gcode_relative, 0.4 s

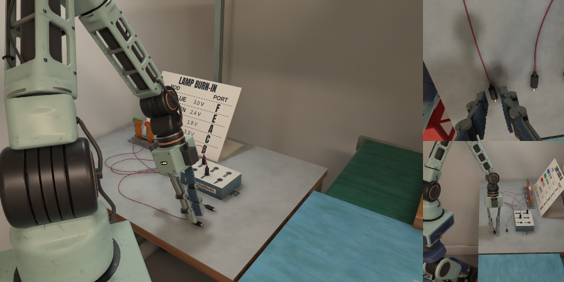R 228 -281 38, -26 -19 -95, 60 -80 0, 22. Camera -408 -28 554, 82 -38 -43, -41 -91 2

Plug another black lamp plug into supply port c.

G91 G1 X-0.4 Y0.4 Z-11.5
